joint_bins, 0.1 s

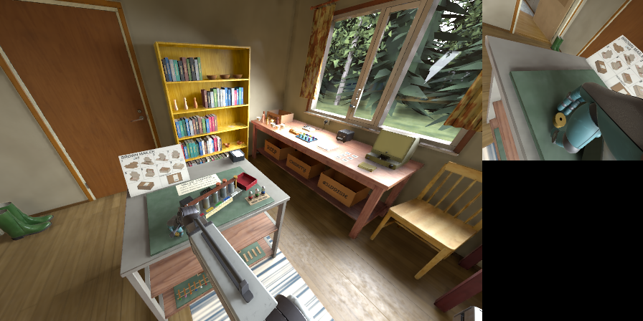R joints 2 83 32 17 -49 -30, 658 39 27, 1 -1 -100, 94 35 0, 35, tips 14 23 122, 24 73 123, 6 74 123, -8 30 71, -17 30 61. Torso joints 588. Base. Camera 24 115 797, 67 -54 -51, -63 -78 0

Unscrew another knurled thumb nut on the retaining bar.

128 130 128 127 126 129 99 128 128 128 128 128 128 128 128 128 128 128 128 128 128 128 128 128 128 128
